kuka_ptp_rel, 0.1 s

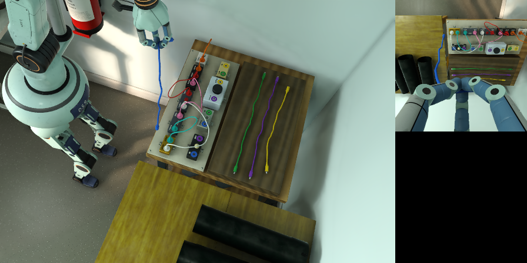R joints 0 3 67 0 96 -60, 438 2 1398, 14 1 -99, 49 87 8, 0, tips 0 -5 147, 5 3 147, -6 5 148. Torso joints 309. Base. Camera 687 -594 2196, -7 43 -90, 95 31 8

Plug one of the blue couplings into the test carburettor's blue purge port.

PTP_REL {A1 0.08, A2 0.01, A3 -0.01, A4 0.04, A5 0.00, A6 -0.07}
GRIP(29.8)
SET_base({forward 1.3, left 0.8, turn_left 0.00})
